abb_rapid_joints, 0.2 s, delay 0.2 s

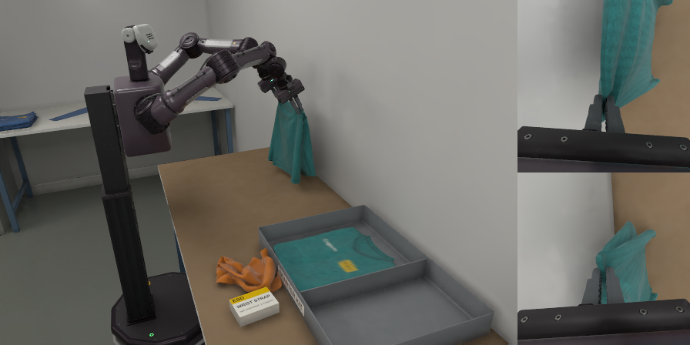R joints 124 16 -116 70 -69 15 55, 676 -111 1170, 45 0 -89, -89 0 -45, 7. L joints 127 15 -121 72 -65 17 -121, 673 105 1172, 46 0 -89, -89 -1 -46, 5. Torso joints 754. Base. Camera 12 -1690 1645, 26 88 -40, 95 -31 -5
T_ROB_R: MoveAbsJ [124.3,16.4,-116.3,70.0,-69.1,14.7,54.8], vmax, fine, tool0;
T_ROB_R: g_MoveTo 6.9;
T_ROB_L: MoveAbsJ [127.4,15.1,-120.9,72.3,-65.3,17.4,-121.2], vmax, fine, tool0;
T_ROB_L: g_MoveTo 4.9;
Set_torso [753.8];
Set_base [0.0,0.0,0.0];

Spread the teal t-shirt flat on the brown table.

T_ROB_R: MoveAbsJ [121.5,11.4,-118.2,59.4,-67.7,16.9,50.3], vmax, fine, tool0;
T_ROB_R: g_MoveTo 6.0;
T_ROB_L: MoveAbsJ [124.3,10.1,-123.3,61.6,-63.8,20.2,-125.3], vmax, fine, tool0;
T_ROB_L: g_MoveTo 0.0;
